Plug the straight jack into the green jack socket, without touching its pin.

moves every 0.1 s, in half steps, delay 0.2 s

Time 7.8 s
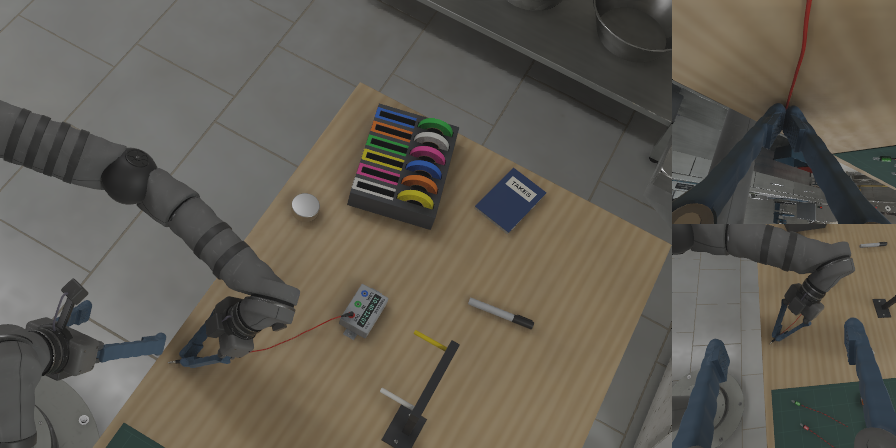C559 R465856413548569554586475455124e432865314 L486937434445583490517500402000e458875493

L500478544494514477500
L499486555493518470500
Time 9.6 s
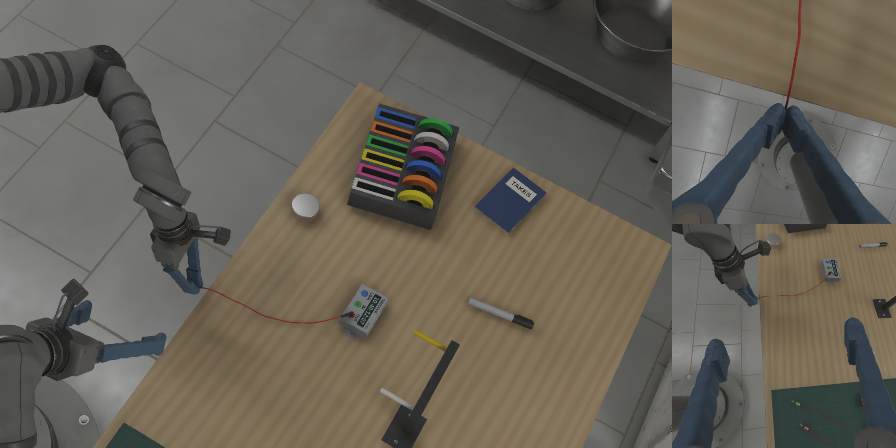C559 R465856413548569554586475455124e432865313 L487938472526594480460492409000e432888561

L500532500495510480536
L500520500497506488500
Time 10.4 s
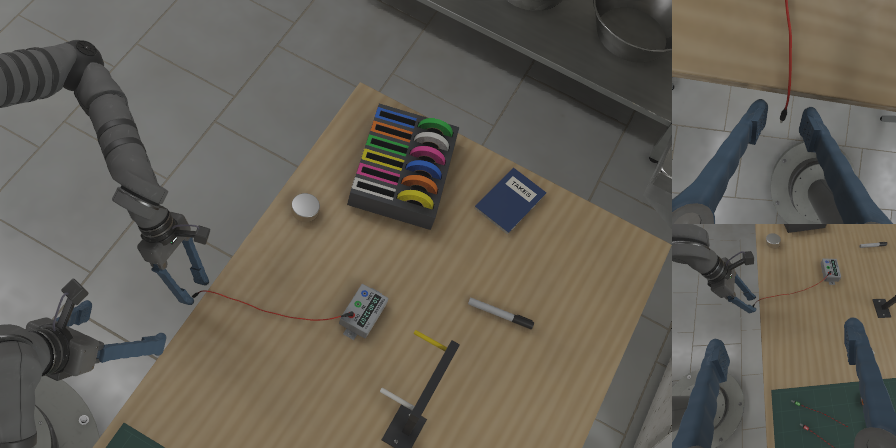C559 R465856413548569554586475455124e432865314 L487945474539588473451495413036e424893565

hold
L500500500503500501492
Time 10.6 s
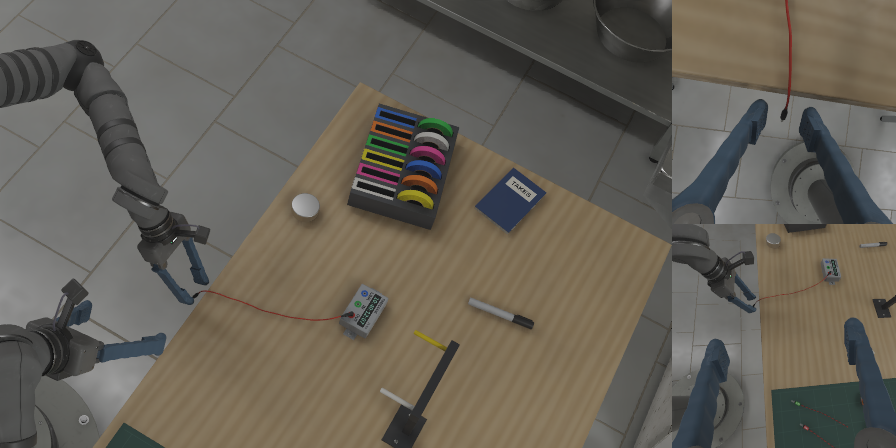C559 R465856413548569554586475455124e432865314 L487945474539588473451495413036e424893565

L504506498507500510500
L505512496512502521486
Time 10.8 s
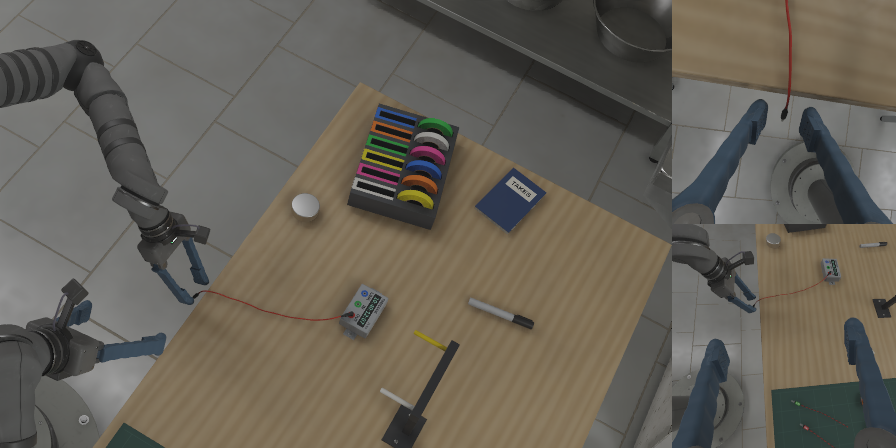C559 R465856413548569554586475455124e432865314 L487945474539588473451495413036e424893565

L506516495515502528500
L506516495516502530482
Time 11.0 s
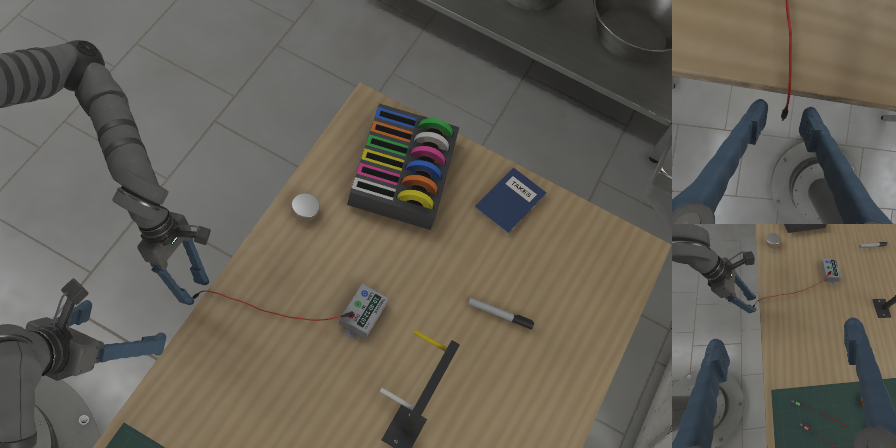C559 R465856413548569554586475455124e432865314 L487945473537590475451496413036e427892563

L505512496514502526500
L505510498512500521500
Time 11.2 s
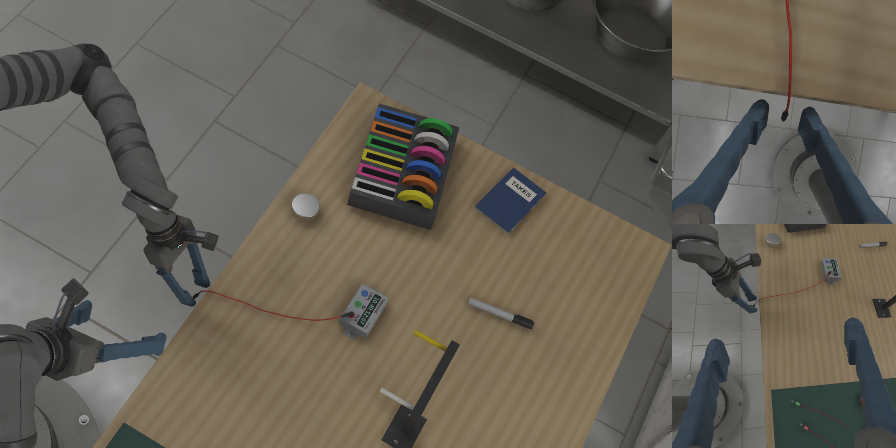C559 R466856413548569554586475455124e432865314 L488947473529594479451496413018e431890559

hold
hold
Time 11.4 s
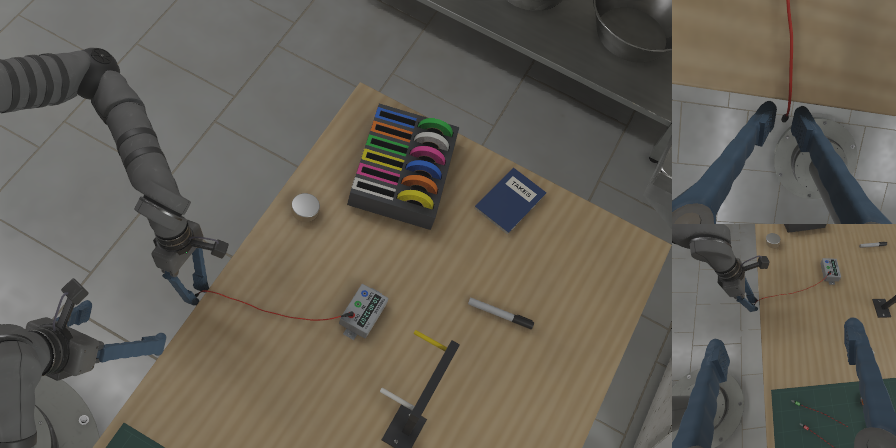C559 R466856413548569554586475455124e432865314 L488948473521596483451495413018e435889556

L500502500501500502500
hold
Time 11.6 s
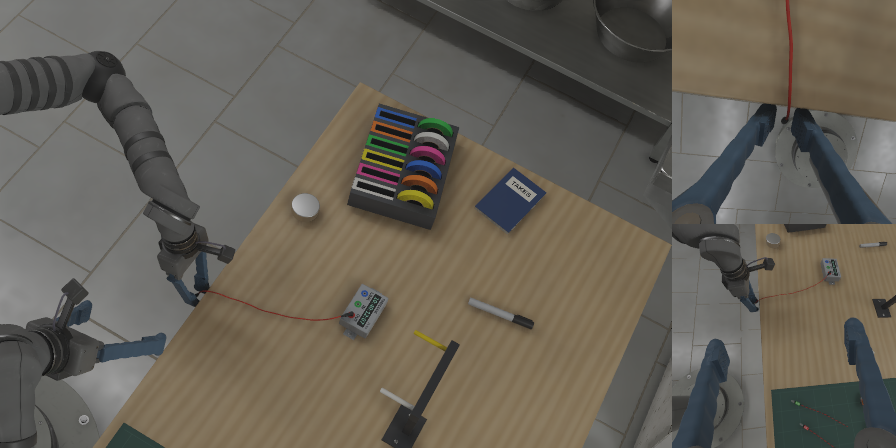C559 R466856413548569554586475455124e432865314 L489948473518597485451495413018e436888555

hold
hold
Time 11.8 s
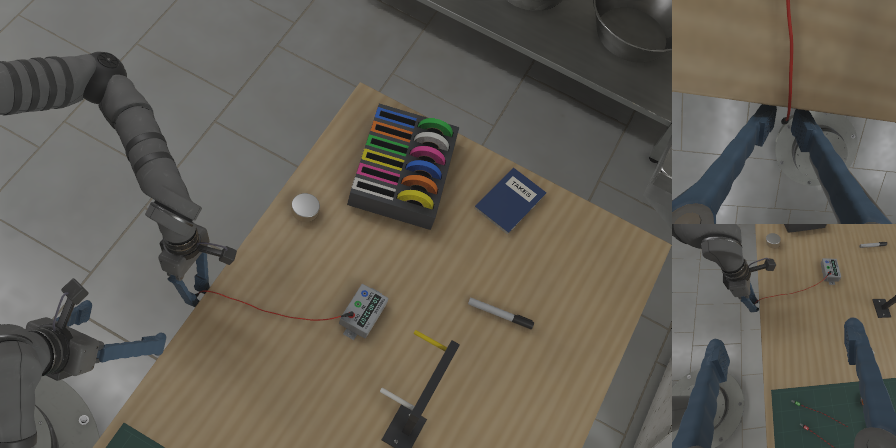C559 R466856413548569554586475455124e432865314 L489949472517597485451495413018e436888555

L500500500500500500482
hold
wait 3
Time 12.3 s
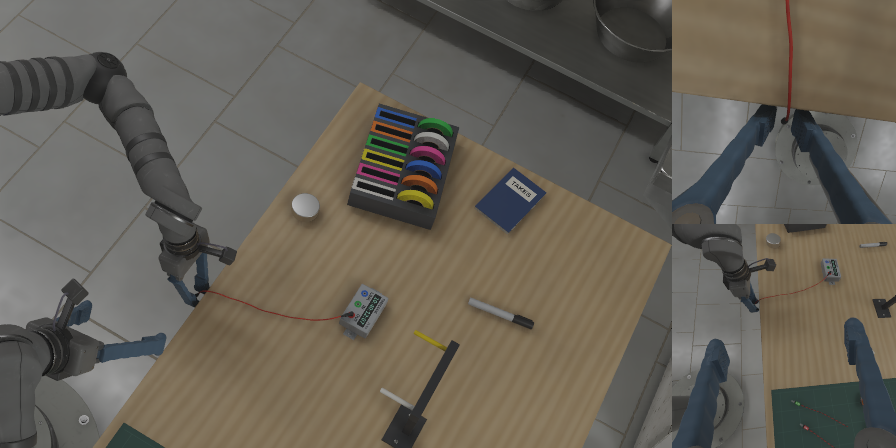C559 R465856413548569554586475455124e432865314 L489949473517597485451495413018e436888555

hold
hold
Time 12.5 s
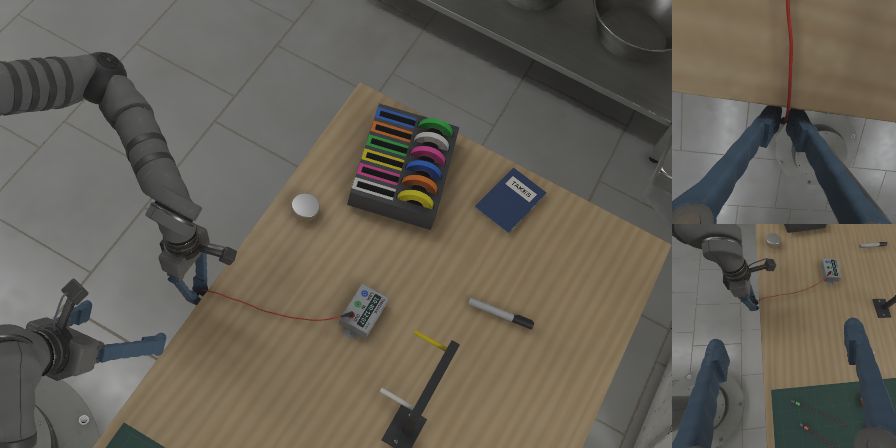C559 R465856413548569554586475455124e432865314 L489949472517597485451495413005e436888555

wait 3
L500480500499500498500
L498460501
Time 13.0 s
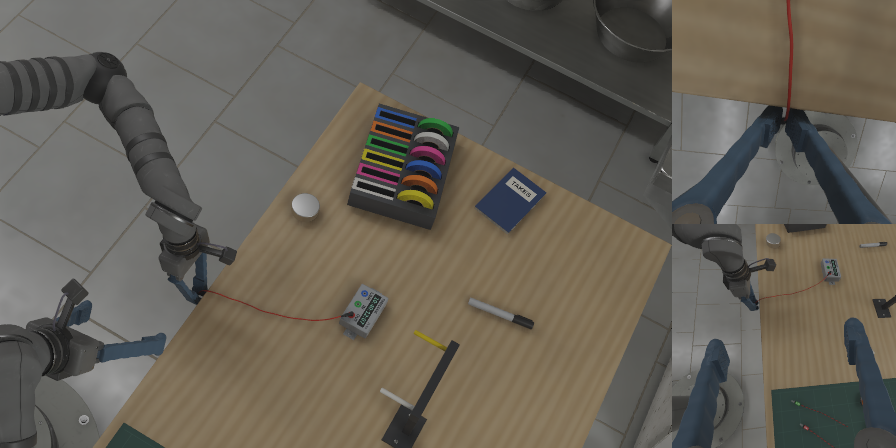C559 R465856413548569554586475455124e432865314 L489949472517597485451495413005e436888555

L498428501498502495500
L501406502498502495500
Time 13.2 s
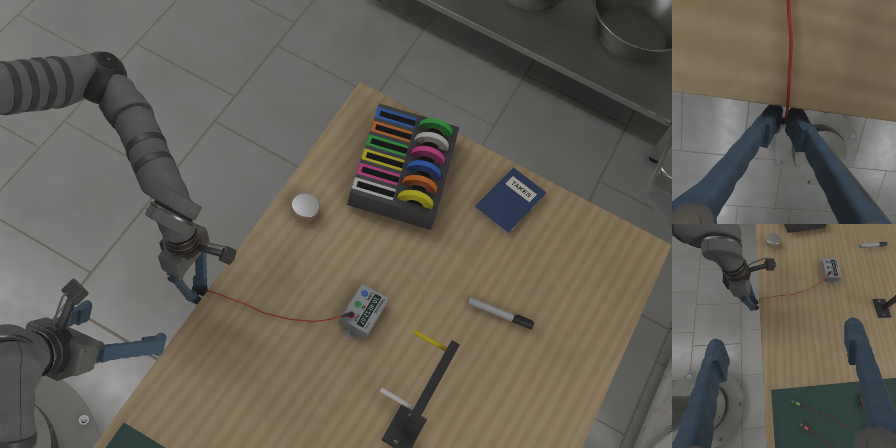C559 R466856413548569554586475455124e432865314 L489946472518597484451495413005e437887556

L513386500496502491500
L530382499495502489500
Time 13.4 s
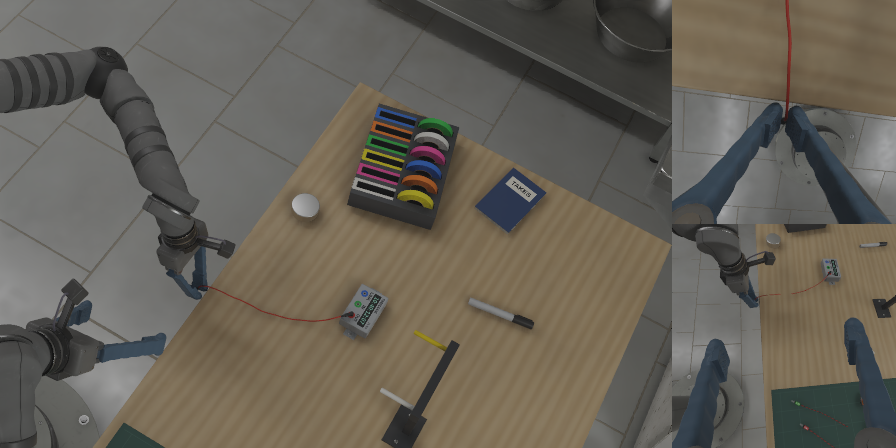C559 R466856413548569554586475455124e432865314 L489939473520597484450496413005e437884557

L565400499493502485500e518462496
L598426499492502482500
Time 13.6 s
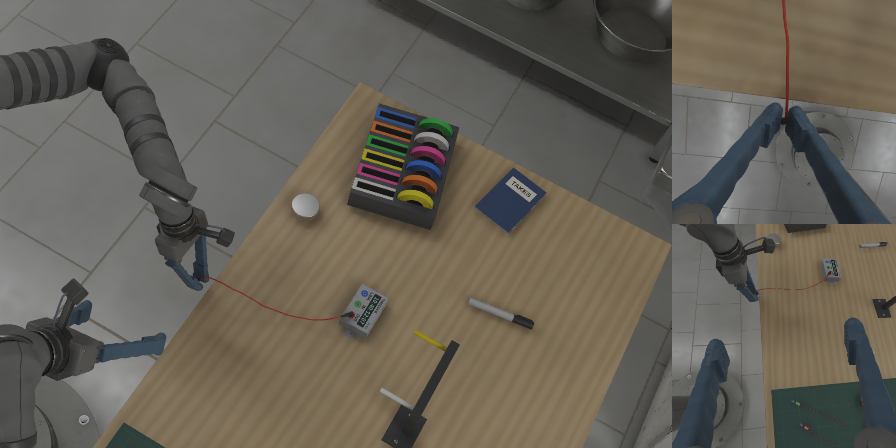C559 R465856413548569554586475455124e432865314 L490929473523596482450496414005e439879558

L623450499491502480500
L635464498492502477500
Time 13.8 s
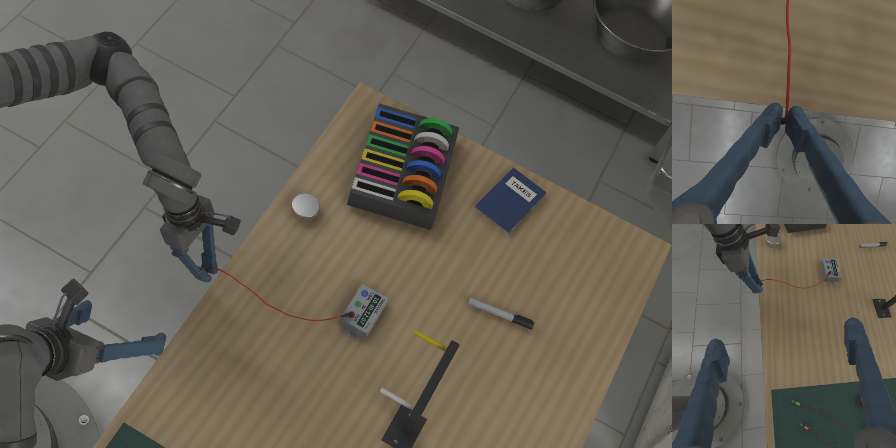C559 R465856413548569554586475455124e432865313 L497922473527594480449496414005e440876557

L638474499493500479500
L641482500493500479500
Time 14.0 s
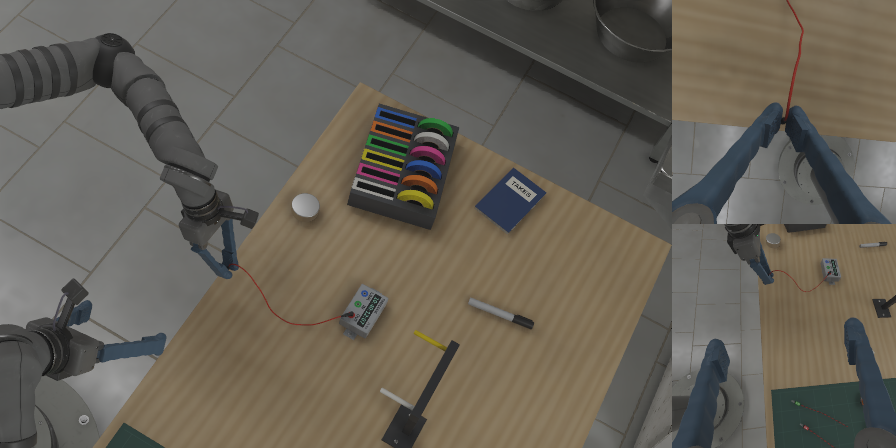C559 R465856413548569554586475455124e432865314 L508918472532592477448497415005e442876555

L642490499494500481500
L642494499494502483500
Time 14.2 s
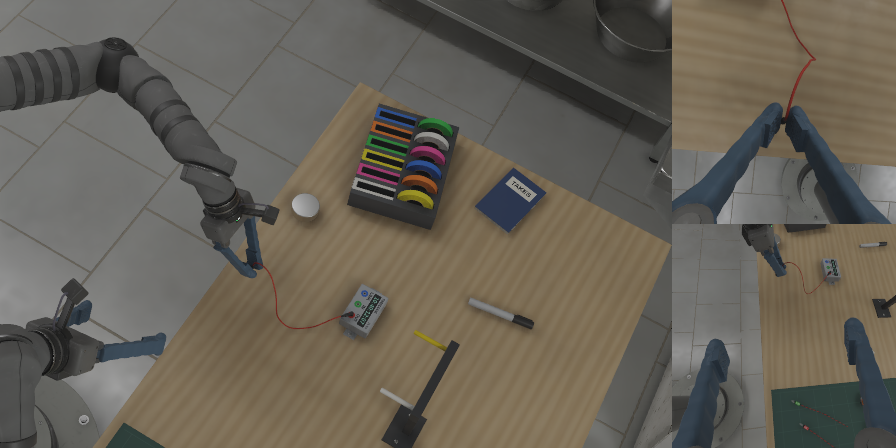C559 R465856413548569554586475455124e432865314 L520916472536590476448498415005e445875551

L638498499495502485500
L629500498495500485500
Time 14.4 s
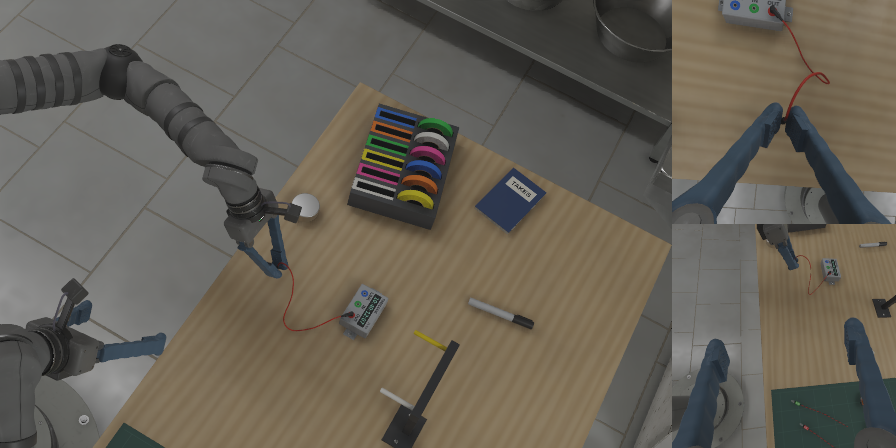C559 R465856413548569554586475455124e432865314 L532916472540588474447498415005e448875547

L607502499496500486500
L584502501e520504447
